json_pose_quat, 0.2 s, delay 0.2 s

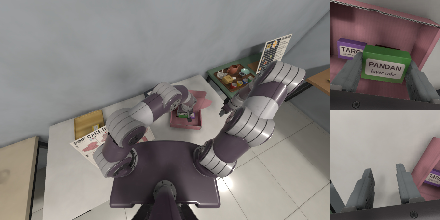R 380 -419 174, 5 1 -100, -42 91 -1, 38. L 399 -140 130, 13 1 -99, 8 100 2, 68. Base. Head 0 60. Camera 10 -3 865, 50 0 -87, 0 -100 0
{"right": {"position": [0.380, -0.419, 0.174], "rotation": [0.025, -0.217, 0.976, 0.002], "gripper": 0.038}, "left": {"position": [0.399, -0.140, 0.130], "rotation": [0.067, 0.039, 0.997, 0.006], "gripper": 0.068}, "base": [0.000, 0.000, 0.000], "head": [0.000, 1.045]}

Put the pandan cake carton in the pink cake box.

{"left": {"position": [0.376, -0.218, 0.114], "rotation": [0.068, 0.060, 0.996, 0.001], "gripper": 0.064}}
